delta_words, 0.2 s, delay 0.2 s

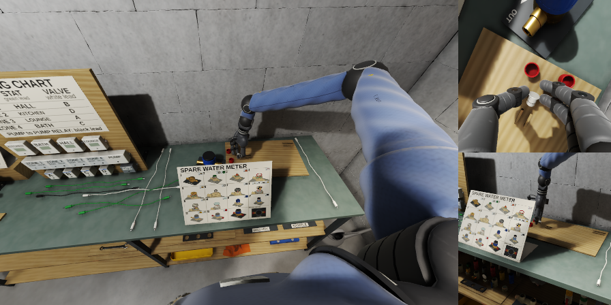R 48 769 722, -16 99 -1, -44 -6 89, 18, tips 0 -21 176, 15 19 177, -15 20 178. Base. Head -16 46. Camera 824, 0 72 69, 100 0 0

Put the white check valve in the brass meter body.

R left 10 up 16 near 12 tipaway 4 ccw 25 tipright 1 close 2t500502500i500500500m500498499 B500500500 E501500
